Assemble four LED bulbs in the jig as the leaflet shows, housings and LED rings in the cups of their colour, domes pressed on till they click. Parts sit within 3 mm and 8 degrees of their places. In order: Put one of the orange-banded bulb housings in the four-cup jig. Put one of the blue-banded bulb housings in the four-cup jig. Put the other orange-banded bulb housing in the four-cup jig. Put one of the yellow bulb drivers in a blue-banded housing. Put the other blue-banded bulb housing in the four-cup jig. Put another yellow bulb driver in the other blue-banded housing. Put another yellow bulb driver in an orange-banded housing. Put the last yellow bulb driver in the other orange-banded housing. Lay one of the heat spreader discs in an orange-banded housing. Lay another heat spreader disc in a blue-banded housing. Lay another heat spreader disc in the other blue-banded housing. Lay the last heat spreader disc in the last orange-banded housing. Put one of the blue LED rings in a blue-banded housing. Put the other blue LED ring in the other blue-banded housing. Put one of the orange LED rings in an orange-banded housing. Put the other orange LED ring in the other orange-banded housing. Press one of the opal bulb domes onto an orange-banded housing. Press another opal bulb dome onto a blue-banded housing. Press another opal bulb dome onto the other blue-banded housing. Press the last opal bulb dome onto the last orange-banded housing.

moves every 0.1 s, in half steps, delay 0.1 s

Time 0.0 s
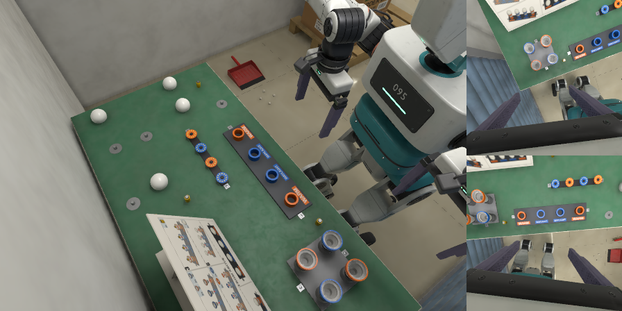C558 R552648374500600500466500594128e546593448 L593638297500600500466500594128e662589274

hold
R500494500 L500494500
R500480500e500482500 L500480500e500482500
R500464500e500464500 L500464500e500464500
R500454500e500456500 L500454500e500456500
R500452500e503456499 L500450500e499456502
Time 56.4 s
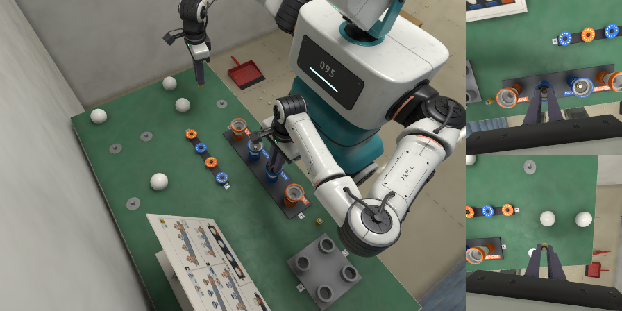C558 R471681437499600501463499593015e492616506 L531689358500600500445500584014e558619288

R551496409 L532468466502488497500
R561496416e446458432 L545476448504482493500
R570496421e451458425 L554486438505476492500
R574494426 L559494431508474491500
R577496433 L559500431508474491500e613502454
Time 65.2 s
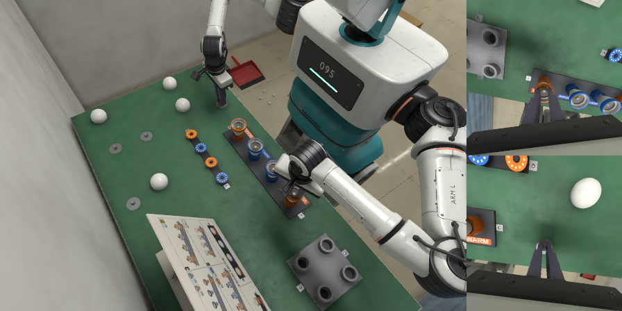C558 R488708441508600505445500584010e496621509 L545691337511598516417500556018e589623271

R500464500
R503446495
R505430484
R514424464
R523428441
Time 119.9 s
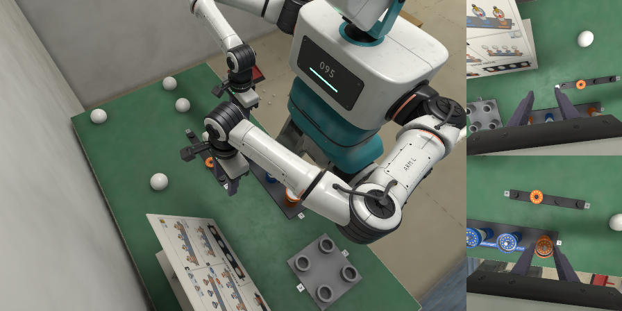C558 R504689400500600499446501584048e468605465 L492674337501600500445501584054e552613294

R500498500 L465512539
R500494500 L469512544
R500484500 L472512546
R498478503500500500522 L477512550
R480476520500504500500 L485512552
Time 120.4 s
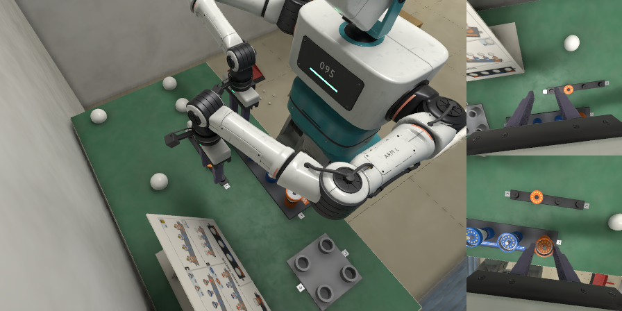C558 R504687400500600499445501584048e469604466 L483677348501600500445501584054e543614306

R458476539500508500500 L492514552
R441482555500510500500e534508591 L495516552502500501500
R430490564500510500500 L495518552
R427498569502512501500 L496524547
R428502570502512501500 L499532542
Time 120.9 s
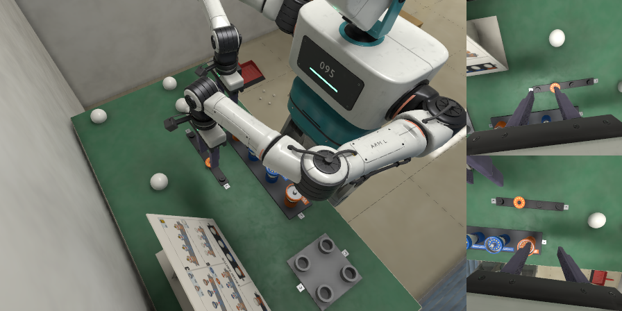C558 R489682413501600499453501588070e479609490 L481682363500600500445500584054e538616315

R427504569502512501500 L499536535
R427506569502512501500 L500536526
R427506569502512501500 L500536519
R427506569502512501500 L499536513
R425506568502512501500 L499530509
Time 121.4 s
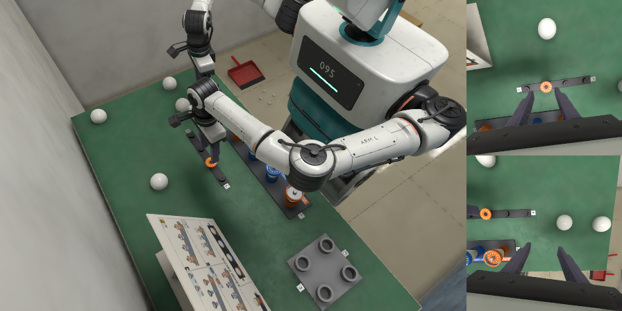C558 R469683433501600499463501593070e492617506 L481692371500600500445500584054e536622320

R425508568502514501500 L501524506
R427510569502514501500 L501518503
R428512568502512501500 L500516500
R428514568501512503500 L500510500
R429516566501512503500
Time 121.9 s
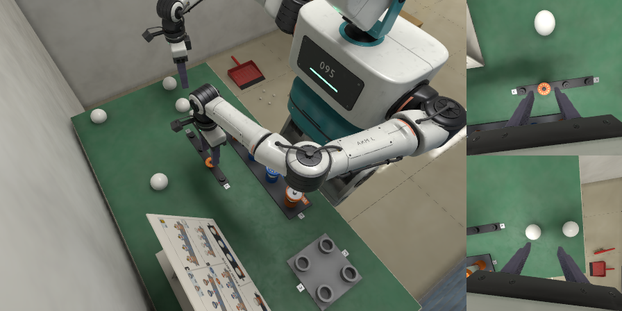C558 R449686452501600499475501597070e497619510 L481698372500600500445500584054e536624320

R437518557502510501500
R449522546503508502500
R464524529
R480522516501502503500
R491512506
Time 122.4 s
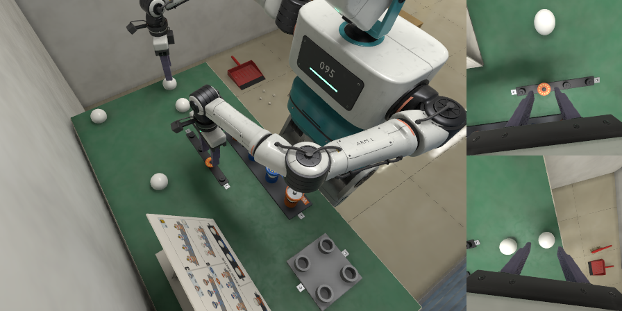C558 R435692464500600500482500598070e495619509 L481698372500600500445500584054e536624320

hold
hold
hold
hold
R498516499501502498500 L500520500
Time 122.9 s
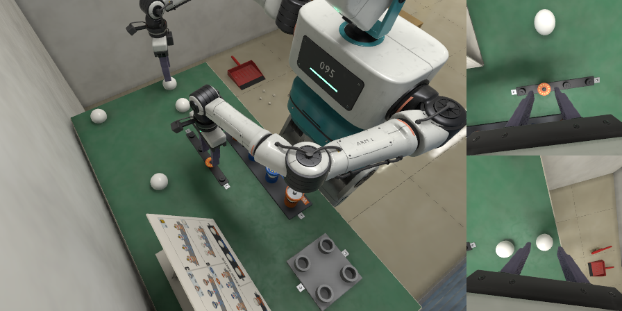C558 R435693465500600500482500598070e495619509 L481698372500600500445500584054e536624320

R496534500 L501536498
R497550501 L501536498
R500554500 L500526500
R501536498 L500518500
R500516500 L500510500
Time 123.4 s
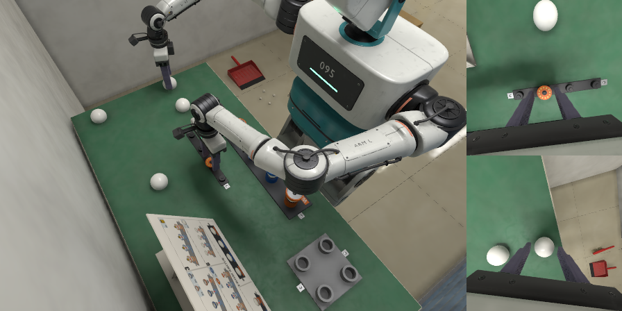C558 R434704465501600500483500599070e493620507 L481706372500600500445500584054e536628321

R500506500 L500504500
L500502500
hold
R500500500500500500460 L500500500498500499460
R500500500500500500460 L500500500498500499460
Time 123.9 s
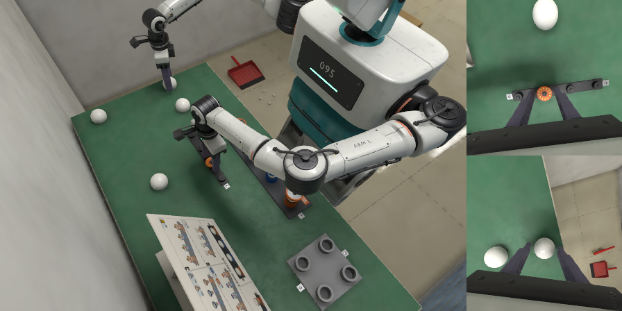C558 R434705465500600500483500599070e493620507 L481706371500600500445500584054e536629321

R500500500500500500460 L500500500500500500460
R500500500
R500500500500500500460 L500500500500500500461
R500500500500500500490
R500500500500500500490
R500500500500500500490
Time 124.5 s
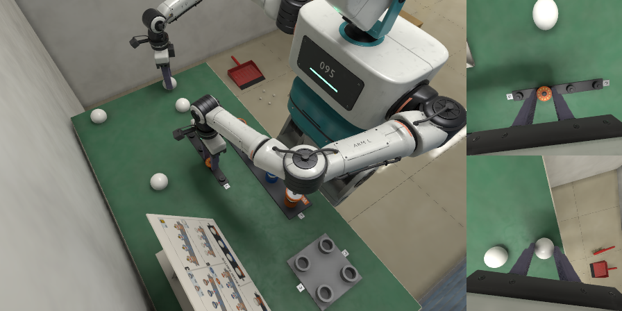C558 R434705465501600500483500599050e493620507 L481706371500600500445500584039e536629322

R500500500500500500490
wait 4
R500498500 L500498500
R499492502501498503500 L501494503501498503500
R499478502 L501484503
R503464499 L501470498500500500500
R510448492 L510450492
R517436480 L523434486
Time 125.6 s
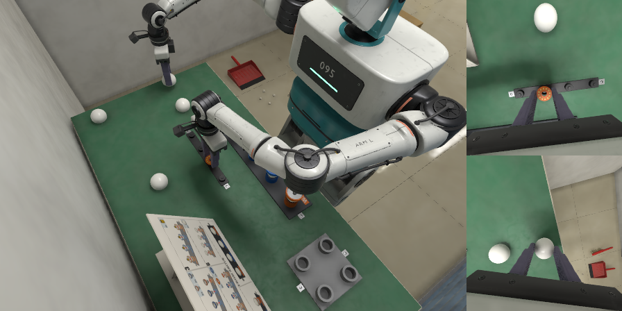C558 R435697464499600500482500598050e495620509 L482699371499600500445500583039e536625319

R534436462 L550434475
R551442447 L572444463
R560456436 L586458455
R564468430499500497500 L592470450
R568478427 L595482449
